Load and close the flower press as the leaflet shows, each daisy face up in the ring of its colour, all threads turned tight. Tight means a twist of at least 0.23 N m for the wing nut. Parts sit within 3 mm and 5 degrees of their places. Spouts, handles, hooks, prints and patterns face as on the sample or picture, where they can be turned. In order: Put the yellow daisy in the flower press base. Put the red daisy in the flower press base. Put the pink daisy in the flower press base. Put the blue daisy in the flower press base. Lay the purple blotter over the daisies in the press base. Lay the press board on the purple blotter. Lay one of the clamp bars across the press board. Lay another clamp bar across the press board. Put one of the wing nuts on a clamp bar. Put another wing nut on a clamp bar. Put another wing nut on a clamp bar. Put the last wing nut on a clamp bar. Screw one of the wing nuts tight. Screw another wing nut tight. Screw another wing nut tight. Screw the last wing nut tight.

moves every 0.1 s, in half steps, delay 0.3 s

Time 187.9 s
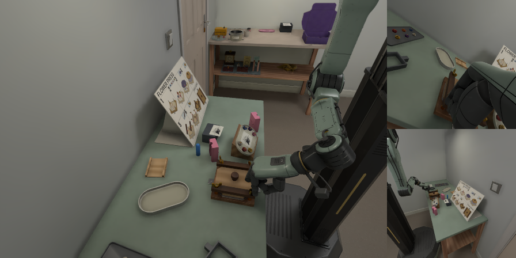C538 R547646358484599502408484534000t527553596i523558649m508552590r487548580e616589430

R464502506501496498500
R463500525500496500500i500501500
R484500543
R510498548499498502500
R534500534499496502500i499503501
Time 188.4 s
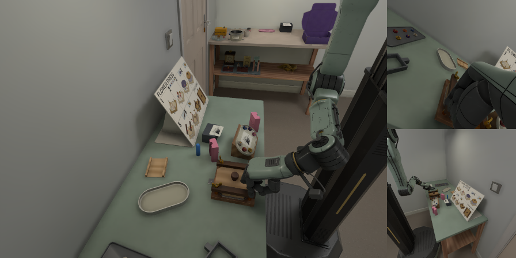C538 R541646358485599502407485533000t527553596i523557649m508552590r487548580e616589430

R548500509i499503501
R541500481500496500500i499503501
R526500458
R496500452501498498500i500499500
R471500457500496500500i500497499
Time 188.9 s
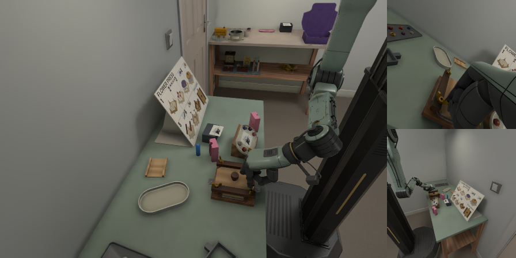C538 R547646365484599501406484530000t527553596i523559650m508552590r487548580e619588438

R455500484500496500500
R451500512i500499500
R469500538500498500500
R495498549500496500500i500501500
R522498544
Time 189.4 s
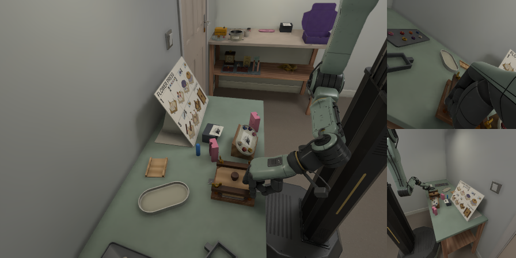C538 R542646357484599501405484527000t527553596i523557649m508552590r487548580e617589431

R542500526499496502500
R546502496i499503501
R538500471500498500500
R514500456501496498500
R487500453i500499500
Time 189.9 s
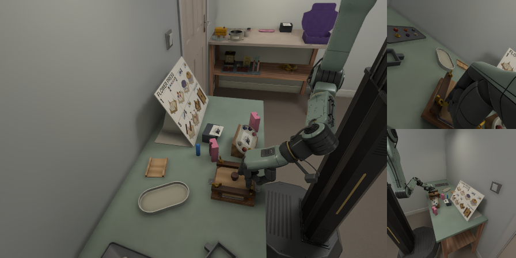C538 R545646366484599500404484524000t527553597i523557649m508552590r487548580e621588440

R461500467500496500500i500499500
R449500494
R459500524498498499500
R479498546498496499500i500501500
R507498550
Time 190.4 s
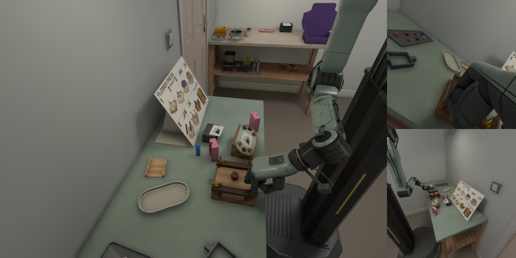C538 R543646357484599500404484521000t527553596i523557649m508552590r487548580e617588433

R532500539499498502500
R545502512499496502500i499503501
R546502485502496501500
R526500463
R503500450501498498500i500499500
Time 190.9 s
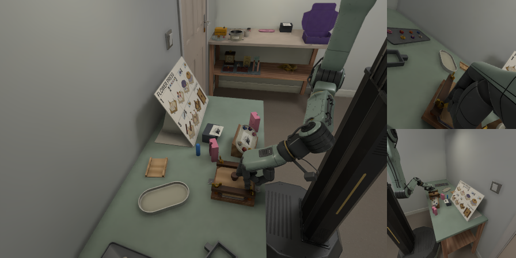C538 R544646366484599499403485519000t527553596i523557649m508552590r487548580e622587442

R475500459499496497500i500498499
R455500477500496500500i500499500
R452500508500496500500i500499500
R464498534i500499500
R491498548499498502500i500501500
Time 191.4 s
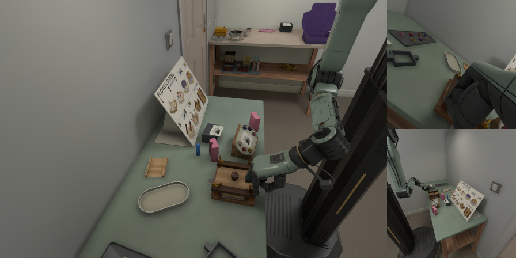C538 R545646357484599499402485516000t527553596i523557648m508552590r487548580e619588435

R519500547499496502500
R539500527
R548500503500498500500i499503501
R537502475500496500500i499503501
R516502457
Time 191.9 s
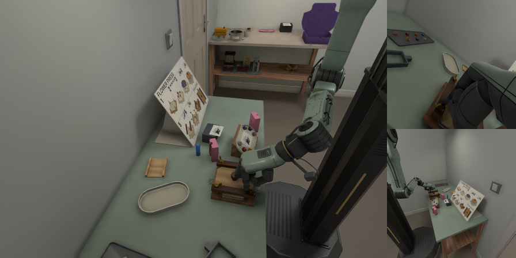C538 R542646366484599498402485513000t527553596i523557649m508552590r487548580e623587443

R494500457501498498500i500499500
R478500467500496500500
R474500484
R475498497498502499500i500501500
R476498506498514499500i500501500
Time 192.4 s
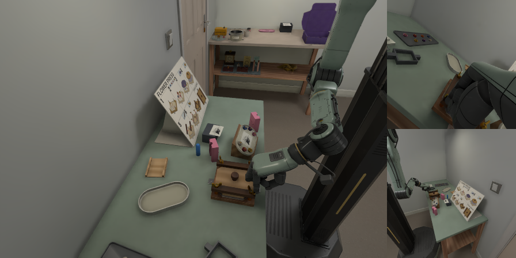C538 R547646358484599498402484510000t527553596i523558649m508552590r487548580e620588439

R476500513500528500500i500501500
R481500517502534501500
R485500522502534501500
R490500526500536500500i498508504
R496500528500536500500i498511505
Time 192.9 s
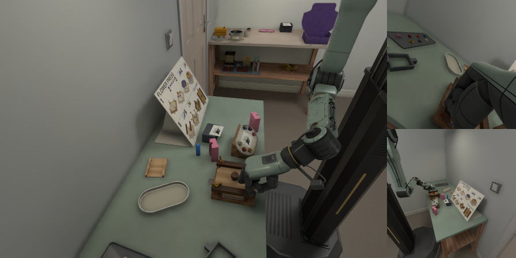C538 R541646358484599499404485523000t527553596i525550645m508552590r487548580e617588432

R502498530503536499500i497513506
R503498533503534499500i497514506
R504498531503522499500
Ri497518506
Ri496518507
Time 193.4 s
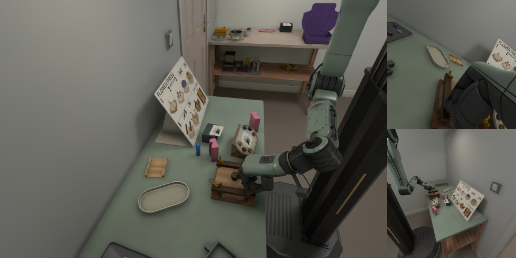C538 R540646361485599504416485552000t527552597i525547645m508552590r487548580e613588424

Ri496521508
R505500527i495525509
R498500529i495524508
R491500531
R491500535i495526508
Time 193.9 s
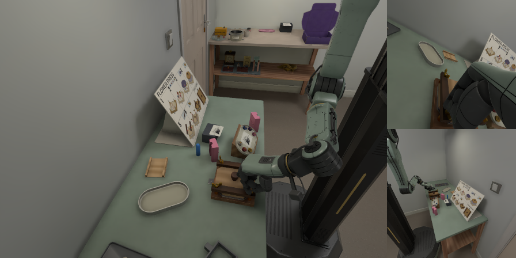C538 R539646361485599505419485557000t527552597i525545644m508552590r487548580e613588423

R498504533t501502499i495527507
Ri495529507
Ri495530507
Ri494531507
Ri494532508
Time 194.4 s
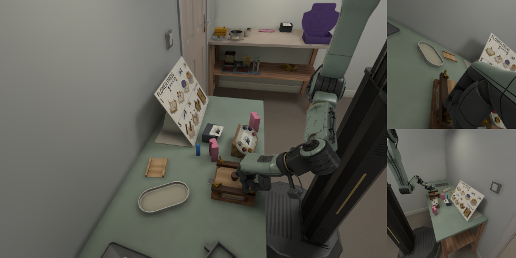C538 R538645362485599504419485557000t527550597i525548645m508552590r487548580e613588423

Ri494533508
R506502519i494534508
R512502507i494533508
R510500502i494533507
R502496501i495531505
R497478501
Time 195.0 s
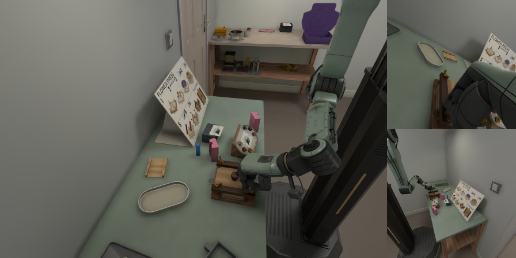C538 R539645361485599505419485557000t527552597i524553647m508552590r487548580e612588422

R496456505502500501500
R497440508504500506500i501494499
R496436518509500512500i502485497
R490436533513500517500i502485497
R486440546514502520500i502489497
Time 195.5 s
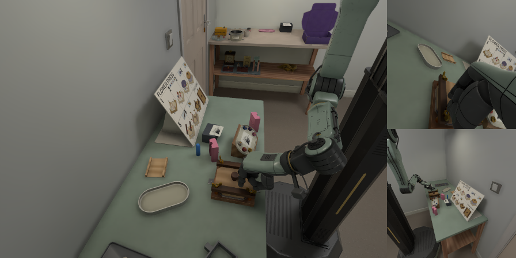C538 R539638361485599506420484558000t527553596i520579653m508552590r487548580e612588421

R485448548513502517500
R486460539509500512500i500499500
R492478523506500506500
hold
hold
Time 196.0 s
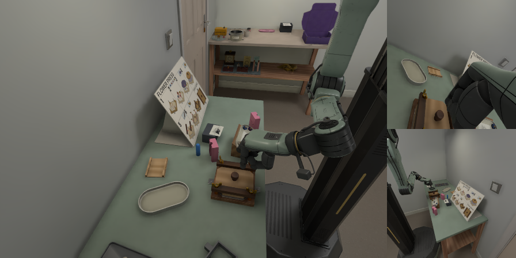C538 R536622371471594516424467555000t527552597i523557649m508552590r487548580e615589426

hold
hold
Rt499501509i499510502m500500504r500500501
Rt498492533i499530506m499504524r500498515
Rt494465550i500553503m497529549r498510543
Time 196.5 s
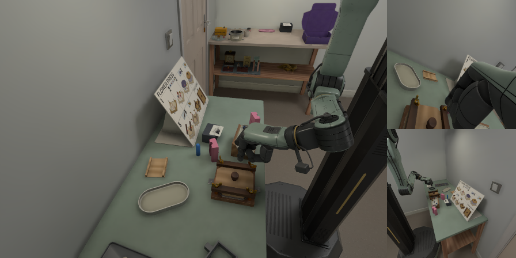C538 R535620373469593518424464555000t527553596i523558649m508552590r487548580e615589427

Rt494443542i504552499m497556552r497553562
Rt495444519i505533496m498567534r496574548
Ri504519495r499565521
Rt499485497i502510497m500523501r501532501
Rr501512498
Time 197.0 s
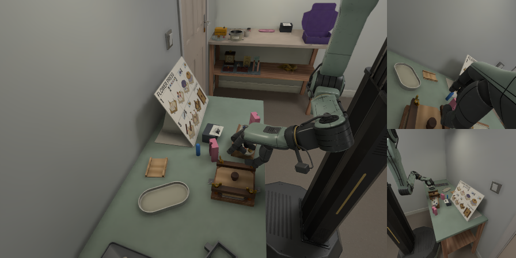C538 R535620373469593518424464555071t521511650i524612652m505591645r483575638e615589427

hold
hold
hold
hold
hold
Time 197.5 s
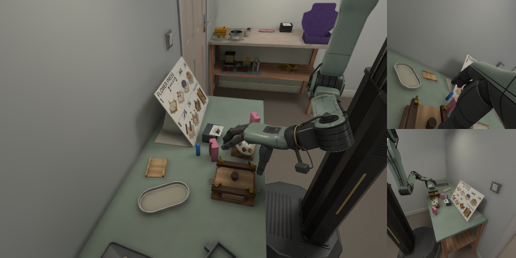C538 R535620373469593518424464555115t519487648i527621650m505625650r484626645e615589427

hold
hold
hold
hold
hold
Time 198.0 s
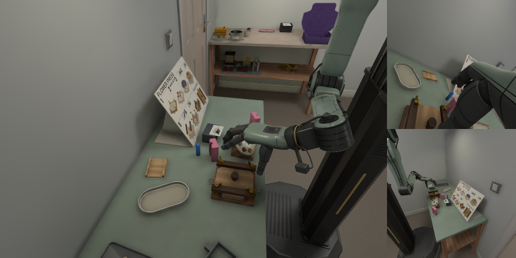C538 R535620373469593518424464555115t519487648i527621650m505626650r484626645e615589427

hold
hold
hold
hold
hold
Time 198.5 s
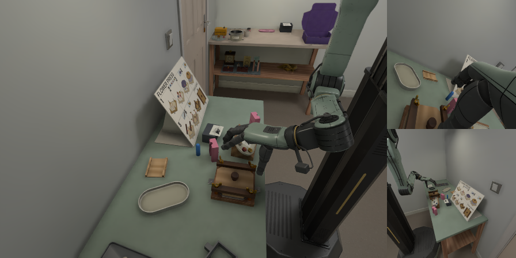C538 R535620373469593518424464555115t519487648i527621650m505626650r484626645e615589427

done
